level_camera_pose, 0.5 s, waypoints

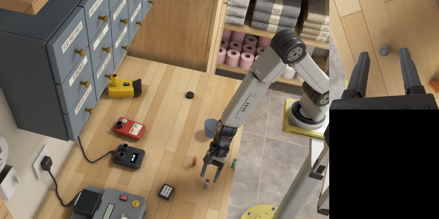R 204 1125 703, -24 84 -49, -90 0 44, 38. Camera 1190, 3 74 67, 100 -4 0
R551781426476584451410500544038

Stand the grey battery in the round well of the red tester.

R550786424476584451410500544028
